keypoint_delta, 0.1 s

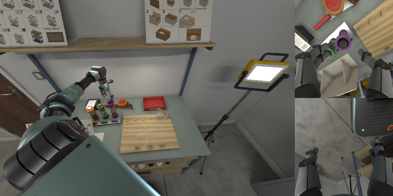R 242 1057 -225, 11 99 9, -79 4 61, 126, tips 0 -75 146, 12 74 147, -12 74 147. L -319 550 592, 0 100 0, 82 0 -58, 73, tips 0 45 146, 12 -45 147, -12 -45 147. Base. Head 35 43. Camera 1682, 0 69 73, 100 0 0

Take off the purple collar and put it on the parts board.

R500500500i500500500 L500524501503500498496500503t500500500i500501500m500501500 B500500500 E499500
